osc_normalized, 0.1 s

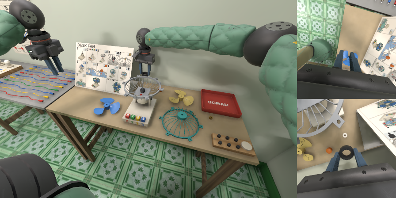R 785 308 131, 0 0 -100, 2 100 0, 43. L 459 603 246, 0 0 -100, 100 9 0, 20. Camera 139 39 510, 71 27 -65, 36 -93 0

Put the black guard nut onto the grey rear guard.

[-0.106, -0.036, 0.129, -0.001, 0.000, 0.136, 0.39, 0.000, 0.000, 0.000, 0.000, 0.000, 0.000, 0.64]
